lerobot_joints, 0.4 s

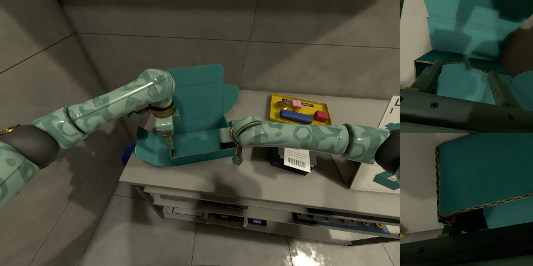R joints 83 37 -93 108 52 -78 99, 597 -125 37, 62 10 -78, -14 99 2, 15. L joints 83 22 -72 88 111 -121 19, 558 95 81, 0 0 -100, 99 11 0, 77. Torso joints 195. Base. Head -2 50. Camera 208 -2 513, 64 -2 -76, -3 -100 0
{"right_j1.pos": 83.1, "right_j2.pos": 37.1, "right_j3.pos": -92.9, "right_j4.pos": 107.6, "right_j5.pos": 52.2, "right_j6.pos": -78.0, "right_j7.pos": 98.9, "right_grip.pos": 13, "left_j1.pos": 83.3, "left_j2.pos": 21.9, "left_j3.pos": -71.9, "left_j4.pos": 87.6, "left_j5.pos": 110.7, "left_j6.pos": -121.4, "left_j7.pos": 19.0, "left_grip.pos": 70, "t1.pos": 194.7, "forward.pos": 0.0, "left.pos": 0.0, "turn_left.pos": 0.0, "pan.pos": -1.8, "tilt.pos": 50.0}

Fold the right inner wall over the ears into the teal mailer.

{"right_j1.pos": 83.4, "right_j2.pos": 37.2, "right_j3.pos": -92.9, "right_j4.pos": 107.2, "right_j5.pos": 52.7, "right_j6.pos": -78.5, "right_j7.pos": 98.5, "right_grip.pos": 7, "left_j1.pos": 82.4, "left_j2.pos": 21.5, "left_j3.pos": -71.8, "left_j4.pos": 86.6, "left_j5.pos": 109.6, "left_j6.pos": -120.8, "left_j7.pos": 18.0, "left_grip.pos": 71, "t1.pos": 194.3, "forward.pos": 0.0, "left.pos": -0.1, "turn_left.pos": 0.0, "pan.pos": -1.8, "tilt.pos": 50.0}
